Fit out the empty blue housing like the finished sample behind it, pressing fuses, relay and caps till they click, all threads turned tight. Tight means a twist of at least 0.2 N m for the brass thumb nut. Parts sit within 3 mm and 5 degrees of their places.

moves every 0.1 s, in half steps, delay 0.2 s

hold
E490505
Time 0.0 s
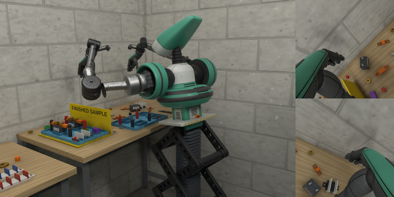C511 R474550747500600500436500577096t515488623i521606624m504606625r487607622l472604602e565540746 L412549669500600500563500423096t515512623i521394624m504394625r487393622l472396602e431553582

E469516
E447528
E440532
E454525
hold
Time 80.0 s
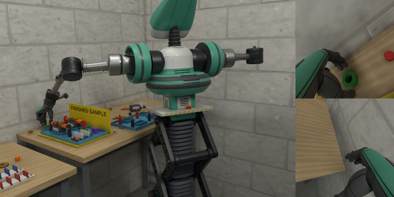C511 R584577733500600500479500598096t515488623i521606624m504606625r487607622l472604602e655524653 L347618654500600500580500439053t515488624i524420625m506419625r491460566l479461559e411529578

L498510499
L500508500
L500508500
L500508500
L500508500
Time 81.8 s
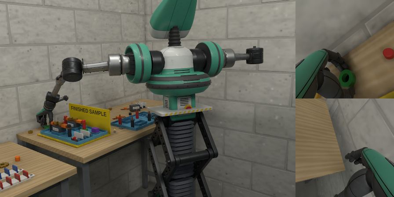C511 R584577733500600500479500598096t515488623i521606624m504606625r487607622l472604602e655524653 L347621654500600500580500439044t515483624i523424625m506424625r491460566l479461559e410530580

Lt500496500i500504500m500505500
Lt500496500i500504500m500505500
Lt500496500i500504500m500505500
L500500500t500501500i500501500m500501500
Lt500494499m500502499
Lt501488498i500503499m500504498r499500498l500500498
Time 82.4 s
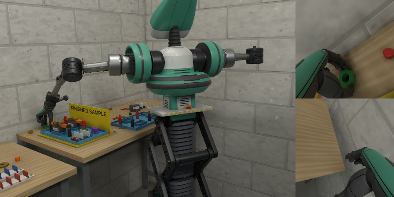C511 R584577733500600500479500598096t515488623i521606624m504606625r487607622l472604602e655524653 L347621654500600500580500439036t515481625i524430625m506430626r491460566l479461559e410530580

Lt501484497i499505499m500507498r500500497
Li499506499m500507498l500500497
Lt501486497i499507499m500508498r500500497
Lr500500497l501500498
Lr500500497l501499498
Lr500500497l500499498
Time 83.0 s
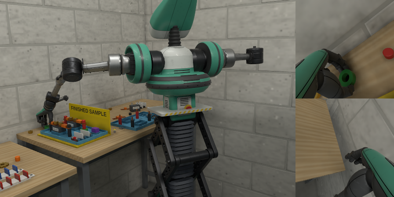C511 R584577733500600500479500598096t515488623i521606624m504606625r487607622l472604602e655524653 L347621654500600500580500439033t515478624i524430625m506430625r490460561l479460556e410530580

L500498500
L504482500r500499497l500500498
L512462503
L527442508l500499498
L544428513
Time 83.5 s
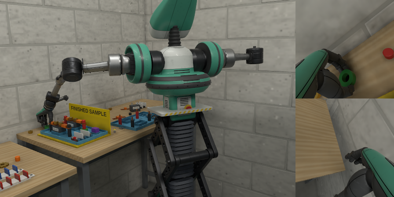C511 R584577733500600499479501598096t515488623i521606624m504606625r487607622l472604602e655524653 L347619654500600500580500439033t515478624i524430625m506430625r491460558l479460553e411529577

L554420517r499499499l500499499
L559414519
L561412520
L562412518t500486497r500498499
L564414519
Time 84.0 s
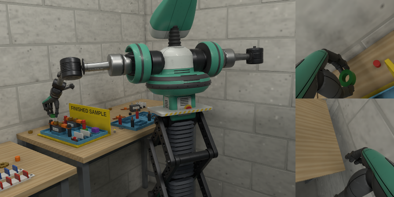C511 R584577733500600500479500598096t515488623i521606624m504606625r487607622l472604602e655524653 L360599657499600500580501440033t515478624i524430625m506430626r490458556l478458551e413528566

L565416519
L577432524
L590454529
L600480531
L603498532
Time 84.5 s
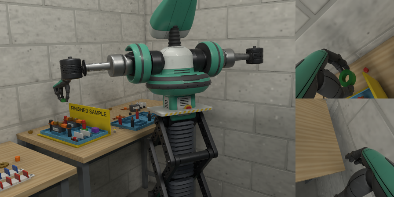C511 R584577733500600500479500598096t515488623i521606624m504606625r487607622l472604602e655524653 L380578663499600500580501440033t515478624i524430625m506430626r490457555l478458551e414527563

L604510531499502497500
L604516531
L602518530
L602518530
L602518530
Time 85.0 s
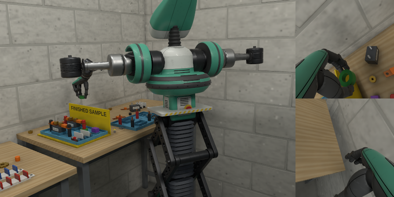C511 R584577733500600500479500598096t515488623i521606624m504606625r487607622l472604602e655524653 L407580671499600500579501439033t515478624i524430625m506430626r490457555l478458551e412526571

L602518530e490486574
L602518530
L602518530
L603522528499500497500
L603518528
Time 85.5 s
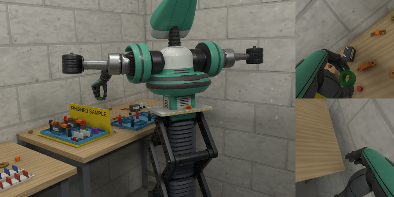C511 R584577733500600500479500598096t515488623i521606624m504606625r487607622l472604602e655524653 L432584678499600500579501439033t515478624i524430625m506430626r490457555l478458551e410524591

L602518530e521498603
L602520530e531498607
L602522530e540502606
L600526529e549506603
L591528525e554504592
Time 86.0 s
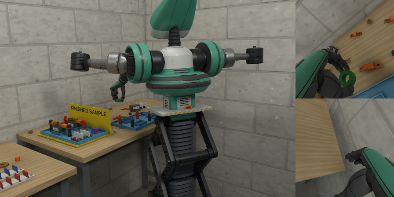C511 R584577733500600500479500598096t515488623i521606624m504606625r487607622l472604602e655525653 L459590686500600500579500439033t515478624i524430625m506430626r490457555l478458551e417524618

L580532521
L561528515
L541520512
L521510506
hold
